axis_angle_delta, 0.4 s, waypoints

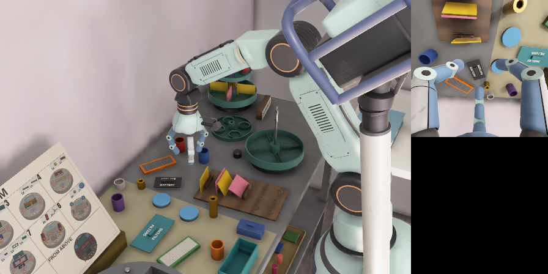R 465 -98 154, 2 4 -100, 51 86 5, 61, tips 0 -38 147, 34 19 147, -34 19 147. Base. Camera -8 947 1025, 30 -76 -58, -94 -35 -3

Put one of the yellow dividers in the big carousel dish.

position: -1.0 -1.1 -1.9; rotation: -0.03 0.05 -1.00 16.8; gripper: 2.9; thumb: 0.0 1.5 0.0; index: -1.4 -0.8 0.0; middle: 1.4 -0.8 0.0
